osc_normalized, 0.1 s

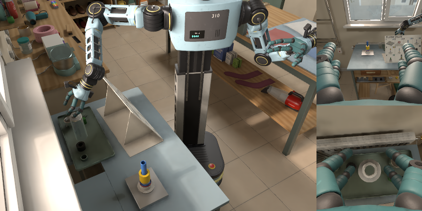R 286 -653 200, 21 -63 -75, -95 -32 1, 57, tips 19 -36 131, 19 36 131, -19 36 131, -19 -36 131. L 331 272 450, 40 -92 -7, -92 -40 -2, 112, tips 19 66 131, 19 -66 131, -19 -66 131, -19 66 131. Base. Camera 1267 -291 1015, -76 4 -65, 8 100 -3

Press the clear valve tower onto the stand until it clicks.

[-0.006, 0.008, -0.043, 0.000, 0.000, 0.000, 0.15, 0.000, 0.013, 0.000, 0.000, -0.017, 0.000, 0.000, -0.017, 0.000, 0.000, 0.016, 0.000, 0.000, 0.000, 0.000, 0.000, 0.000, 0.000, -1.00, 0.000, 0.000, 0.000, 0.000, 0.000, 0.000, 0.000, 0.000, 0.000, 0.000, 0.000, 0.000, 0.000, 0.000, 0.000]
